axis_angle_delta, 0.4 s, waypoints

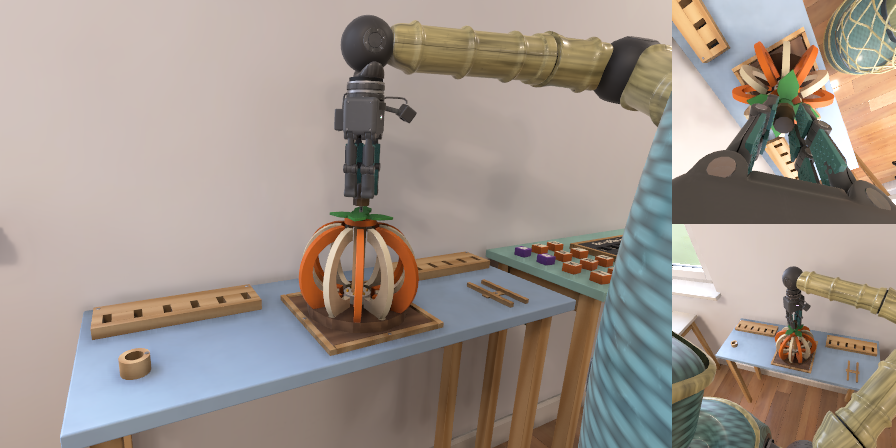R 655 -140 243, 0 0 -100, -61 79 0, 26. Camera 106 321 348, 78 -58 -24, -59 -81 3

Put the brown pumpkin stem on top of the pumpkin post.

position: 0.0 -0.1 -0.9; rotation: -0.53 -0.85 0.02 0.5; gripper: 0.0
